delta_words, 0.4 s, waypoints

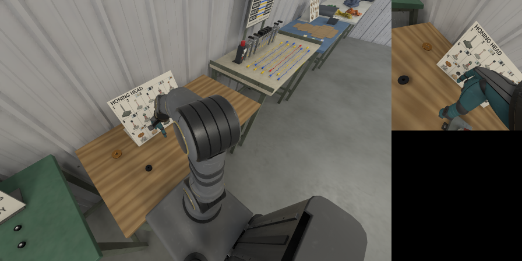R -170 550 415, 10 98 -16, -69 18 70, 48, tips 13 -2 104, 13 80 105, 5 36 62. Base. Camera 762, 0 79 61, 100 0 0

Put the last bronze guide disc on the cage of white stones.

R left 161 down 8 near 28 cw 11 tipleft 1 close 1t500500500i500501499m500500500 B500500500
